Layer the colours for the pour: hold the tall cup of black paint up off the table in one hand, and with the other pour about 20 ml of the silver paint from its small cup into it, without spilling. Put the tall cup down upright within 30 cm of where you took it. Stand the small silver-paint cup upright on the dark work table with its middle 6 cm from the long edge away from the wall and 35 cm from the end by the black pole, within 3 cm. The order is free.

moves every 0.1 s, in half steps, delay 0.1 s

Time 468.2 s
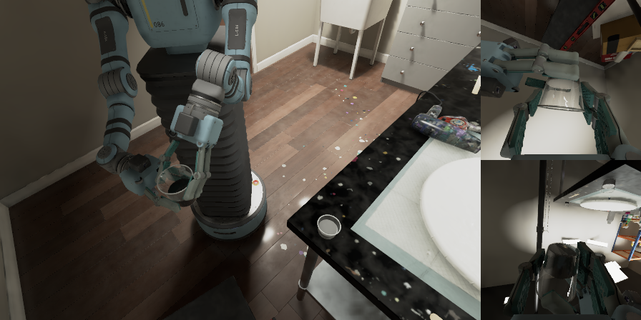C547 R460601322585500447552512584055e403583409 L459591322457567439587512452065e489590405

hold
L500500500
hold
hold
L505492508
L513480518
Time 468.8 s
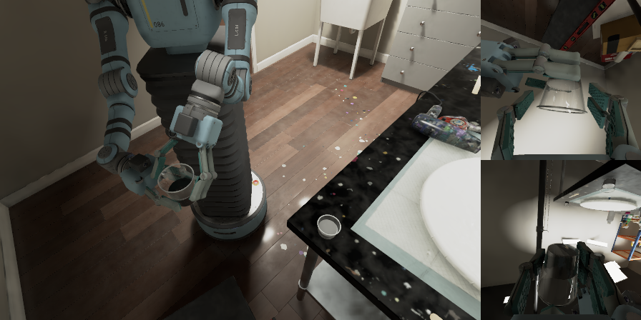C547 R460601322585500447552512584054e404583409 L459592322457567439587512452092e489590405

L526466533
L540450549
L560458555500498500508
L580490546498494499500
L593524533497490498500
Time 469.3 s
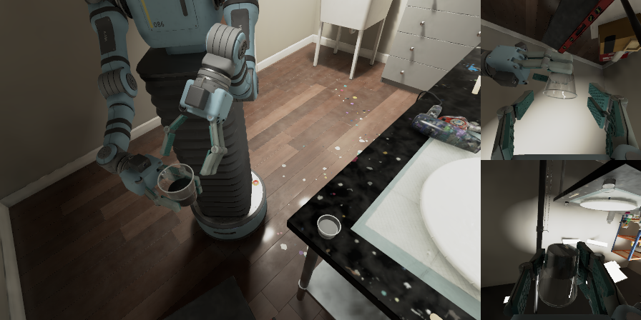C547 R460601322585500447552512584054e403583409 L467583332458566438587512453093e495591406

L595552518497488498500
L592566509497488498500
L590572508497488498500
L587570508495486497500
L589570509495486497500
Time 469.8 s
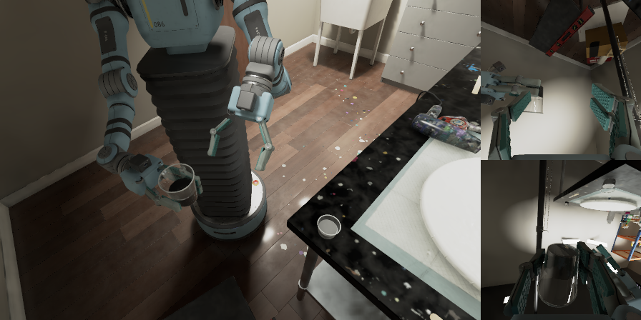C547 R460601322585500447552512584054e403583409 L491595337465564432592509461100e520599419

L587570508495486497500
L590570508495486497500
L590570508495486497500
L588570507495486497500
L587570508493484496500
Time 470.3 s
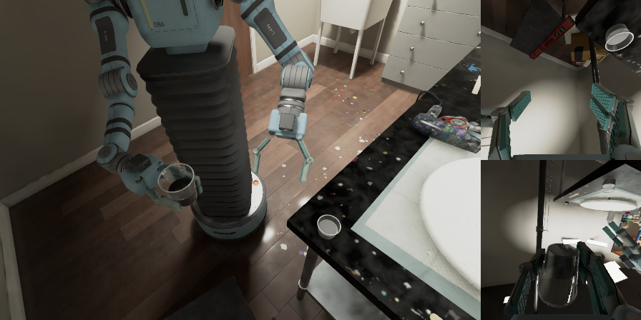C547 R460601322585500447552512584054e403583409 L514613339475562425596505472100e540598438

L589570509494484494500
L586568507496486495500
L584568506495486497500
L572556506495488497500
L549540505498490496500
